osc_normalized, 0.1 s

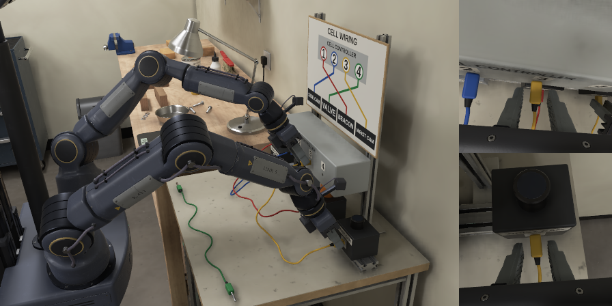R 695 -238 67, 49 -4 -87, 0 -100 5, 31. L 693 -21 198, 50 -18 -85, 1 -98 21, 31. Base. Camera 225 -1081 801, 21 87 -45, 96 -26 -5

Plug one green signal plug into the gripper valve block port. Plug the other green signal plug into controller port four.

[-0.090, 0.001, 0.056, 0.012, -0.005, -0.084, 0.44, -0.116, 0.043, 0.035, 0.017, 0.009, 0.098, 0.44, 0.000, 0.000, 0.000]
